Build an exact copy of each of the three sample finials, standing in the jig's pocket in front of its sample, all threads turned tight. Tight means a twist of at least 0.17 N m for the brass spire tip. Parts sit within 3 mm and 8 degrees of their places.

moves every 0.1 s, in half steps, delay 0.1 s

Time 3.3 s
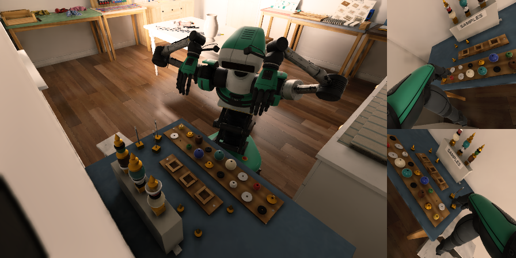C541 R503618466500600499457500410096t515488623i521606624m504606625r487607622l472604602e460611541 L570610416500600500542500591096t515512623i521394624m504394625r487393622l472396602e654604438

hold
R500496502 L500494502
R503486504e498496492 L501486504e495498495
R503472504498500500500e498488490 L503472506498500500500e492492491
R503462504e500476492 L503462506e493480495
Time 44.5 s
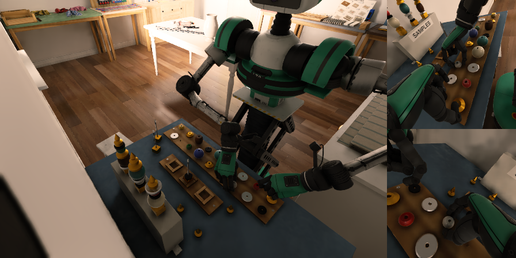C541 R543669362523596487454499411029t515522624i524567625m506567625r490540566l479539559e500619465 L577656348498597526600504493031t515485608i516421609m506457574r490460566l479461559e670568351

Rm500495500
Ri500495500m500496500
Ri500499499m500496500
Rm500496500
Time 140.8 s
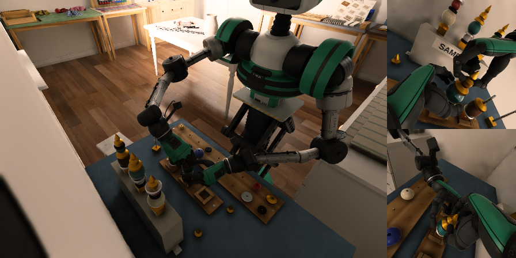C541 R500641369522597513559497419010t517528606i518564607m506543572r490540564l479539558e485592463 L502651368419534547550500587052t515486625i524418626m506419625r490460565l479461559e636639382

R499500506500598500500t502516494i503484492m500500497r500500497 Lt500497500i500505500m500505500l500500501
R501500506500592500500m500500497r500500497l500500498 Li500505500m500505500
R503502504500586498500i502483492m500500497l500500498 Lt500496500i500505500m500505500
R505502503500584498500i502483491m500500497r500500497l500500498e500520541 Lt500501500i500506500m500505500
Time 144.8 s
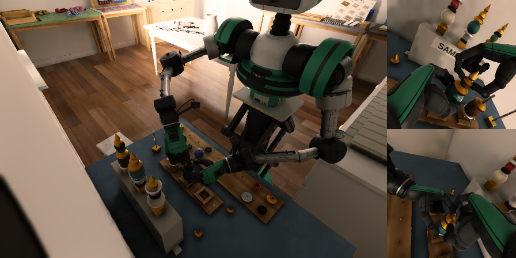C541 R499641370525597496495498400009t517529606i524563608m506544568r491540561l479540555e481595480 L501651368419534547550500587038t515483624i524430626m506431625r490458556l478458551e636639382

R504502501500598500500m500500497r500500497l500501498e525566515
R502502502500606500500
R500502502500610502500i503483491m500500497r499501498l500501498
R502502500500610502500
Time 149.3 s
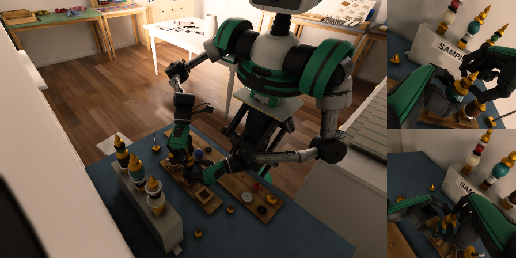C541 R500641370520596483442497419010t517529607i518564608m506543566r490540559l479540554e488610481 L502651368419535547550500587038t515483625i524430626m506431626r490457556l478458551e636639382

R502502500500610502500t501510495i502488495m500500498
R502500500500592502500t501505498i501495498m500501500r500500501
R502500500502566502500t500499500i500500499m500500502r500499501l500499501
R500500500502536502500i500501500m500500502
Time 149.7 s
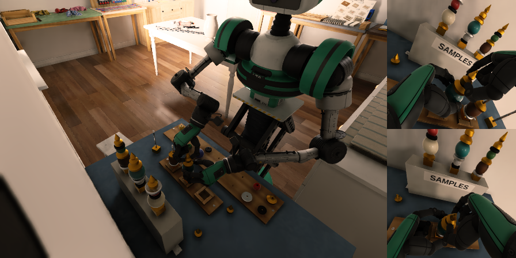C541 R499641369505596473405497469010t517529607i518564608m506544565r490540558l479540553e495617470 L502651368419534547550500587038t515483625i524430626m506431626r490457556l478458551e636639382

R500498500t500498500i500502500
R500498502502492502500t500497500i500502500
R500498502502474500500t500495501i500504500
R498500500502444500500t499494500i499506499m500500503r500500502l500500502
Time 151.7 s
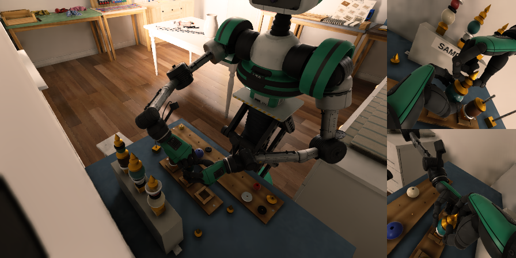C541 R500641370519597517576496435012t517527607i518564608m506543574r490540566l479539560e492599454 L501651368419535547550500587038t515483625i524430626m506431626r490457556l478458551e636639382

R500500500500524500500t500503498i501496498m500500499r500500499l500500499
R498500502500550500500t500507497i501492496m500500497r500500497l500500497
R497500505500580500500t501510495i502487494l501500497
R497500507500600500500m500500497r500500497e472520607
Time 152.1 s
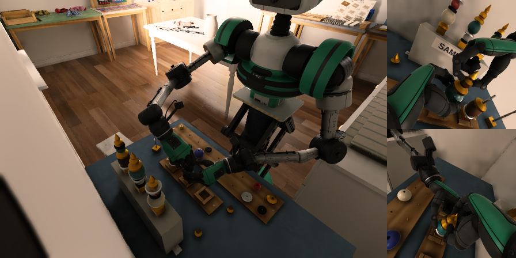C541 R500641369523597511551497414010t517528606i518564607m507543572r491540564l479539557e488603465 L501651368419534547550500587038t515483625i524430626m506431626r490457556l478458551e636639382

R499500506500606500500t501512495i502487494m500500497r499500497l501501498
R503500506500604500500t501512495m500500497l500500498e494520576
R505500503500604498500m500500497r500500497l500500498e510536551
R503502504500604500500m500500497r500500497l500500498
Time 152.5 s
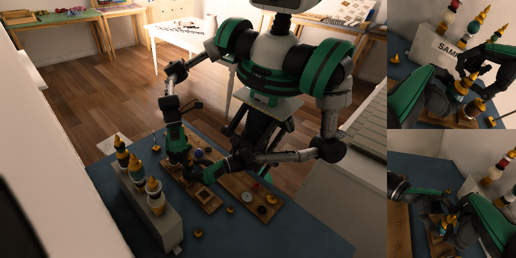C541 R500641370525597493482497402010t517529606i518564607m507543568r490540561l479540555e487608481 L501651368419534547550500587038t515483625i524430626m506431626r490457556l478458551e636639382

R502502502500608500500
R502500502500610502500m500500497r500501497l500501498
R502500500500612502500
R502500500500600502500t501507497i502492497m500500499r500500499
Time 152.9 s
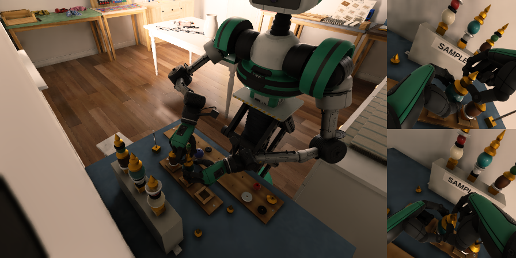C541 R499641370513596477420497441010t517529606i518564608m507544565r490541558l478541553e492615477 L501651368419535547550500587038t515483625i524430626m506431626r490457556l478458551e636639382

R502500500502576502500t500501499i500498499m500500501r500499501l500499501
R502500500502548502500t500499500i500501500m500500502 Lm500514494
R500498500t500498500i500502500r500500501
R500496500502502500500t500497500i500502499
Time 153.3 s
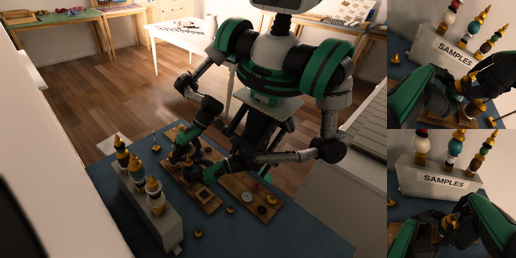C541 R500641369503596474403496475012t517528607i517565608m507544566r490540559l478540554e498619468 L501651368419535547550500587038t515483625i524430626m506431625r490457556l478458551e636639382

R498498500502482500500t500497500i500502499e484490513
R498498500500458500500t500494500i499505500m500500502r500500502l501500502
R498500500500426500500t500496500i499505500m500500505r500500504l500500503
R498498500500402500500m500500506l500500503
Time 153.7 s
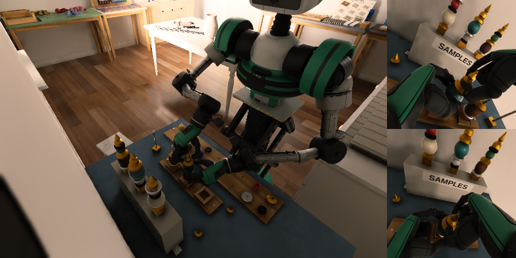C541 R500641369510597476414497449019t517522607i517570608m507543568r490540561l479540555e494616474 L502651368419534547550500587038t515483625i524430626m506431625r490457556l478458551e636639382

R498500500500390500500m500500505r500500504l500500503
R498498500498390498500m500500503r500500502
R498496498498392498500r500500502
R497496496498394498500m500500501r500500502l500500501
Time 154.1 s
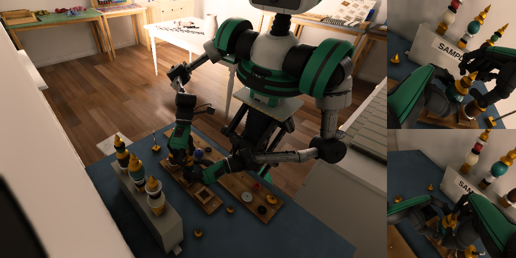C541 R500641370523597491471498404020t517522607i517571607m507543573r490540564l478540558e487609481 L501651368419535547550500587038t515483625i524430626m506431625r490457556l478458551e636639382

R499496496498394498500
R501498496498394498500
R501498494498392498500l501500501
R503498495500396498500
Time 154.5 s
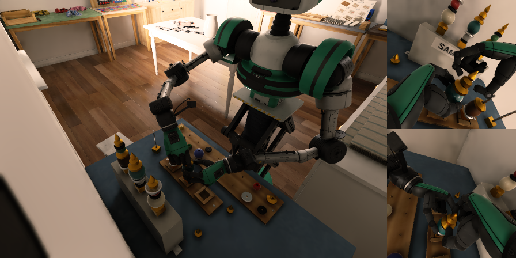C541 R499641370524597509543497410020t517522607i517571607m507543574r490540566l478539559e488604468 L501651368419535547550500587038t515483625i524430626m506431625r490457556l478458551e636639382

R504496497500420498500
R504496499500448498500
R502498502500474500500
hold
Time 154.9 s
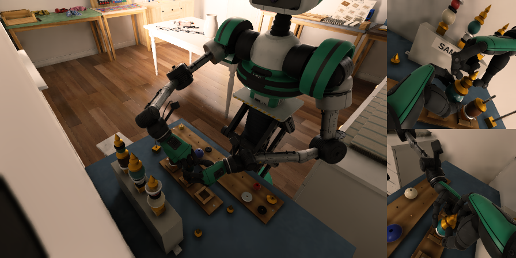C541 R500640369520596517576496435020t517522607i517571607m507543574r490540566l479539560e492600454 L502651368419534547550500587038t515483625i524430626m506431625r490457556l478458551e636639382

Lt503468491i497518495
hold
Rt500501500
R500502500t500505500i500495501
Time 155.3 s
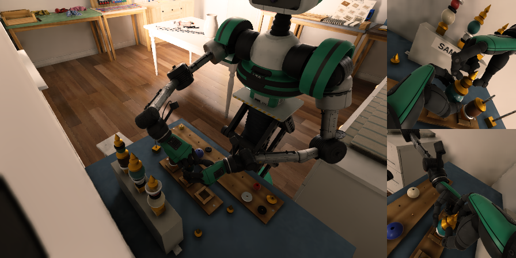C541 R500640370519596518576497435020t517522607i517571607m507543574r490540566l479539560e492600454 L501651368419534547550500587038t515483625i523430626m506431625r490457556l478458551e636639382

R500504500
hold
Ri501494500
R500500500t501502500i501494500
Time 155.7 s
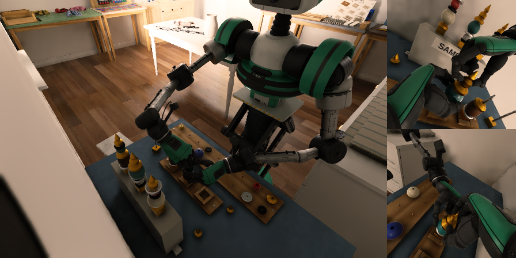C541 R500641370519596518576497435013t517527607i517566608m507543574r490540566l479539560e492600454 L501651368419534547550500587038t515483625i523430626m506431625r490457556l478458551e636639382

R500500500500502500500i501494500
R500500500500512500500t500501499i500497498
R500500502500526500500t500506497i501494496m500500498r500500498l500500498
R498500502500552500500t501511495i502490493m500500497r500500497e476520566
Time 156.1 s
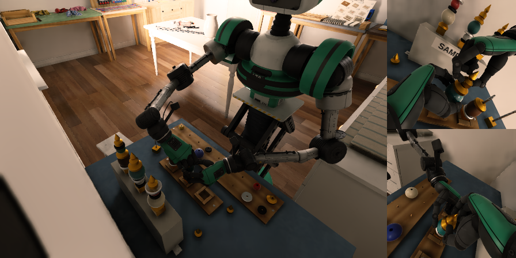C541 R500641369521596516571497429011t517527606i518563608m507543574r490540566l479539559e491601457 L501651368419534547550500587038t515483625i523430626m506431625r490457556l478458551e636639382

R497500505500582500500t501511496i502489494m500500497l500500497
R497498507500600500500t501512495i502486493m500500497r500500497
R499498506498606500500i503486494m500500497r500500497l501500498
R503500504498606500500m500500497l501501498e498528576
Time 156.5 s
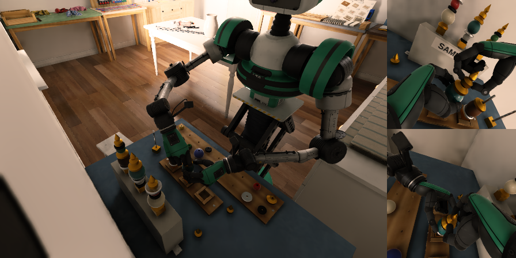C541 R499641370526597502516497401010t518528607i518563608m507543569r491540562l479540556e486605475 L501651368419535547550500587038t515483625i523430626m506431625r490457556l478458551e636639382

R505500503500606500500m500500497r500500497l501501498e513538548
R505500503500608500500
R502500502500610500500i501486493m500500497r500500497l500500498
R502500502500612500500
